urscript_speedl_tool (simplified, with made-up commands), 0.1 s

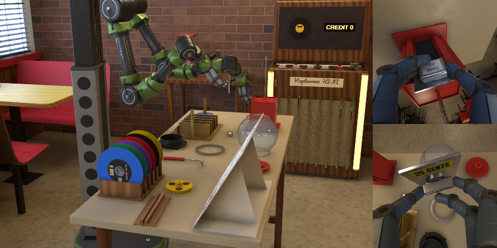R 145 377 1873, 63 78 2, -12 12 -99, 26, tips 0 -24 144, 12 34 147, -12 6 140. L 316 533 2255, 35 93 12, 45 -28 85, 31, tips 0 25 145, 12 -15 144, -12 -31 147. Base. Camera 690, 0 28 96, 100 2 0

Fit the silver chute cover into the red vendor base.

right: speedl(in_tool([-0.005, 0.002, -0.011, 0.00, 0.00, 0.00]), a=5)
right: rq_move(232)
right: set_thumb([0.000, 0.000, 0.000])
right: set_index([0.000, 0.000, 0.000])
right: set_middle([0.000, 0.000, 0.000])
left: speedl(in_tool([0.038, -0.053, 0.127, 0.00, 0.00, 0.00]), a=5)
left: rq_move(221)
left: set_thumb([0.000, 0.000, 0.000])
left: set_index([0.000, 0.000, 0.000])
left: set_middle([0.000, 0.000, 0.000])
set_base([0.000, 0.000, 0.00])
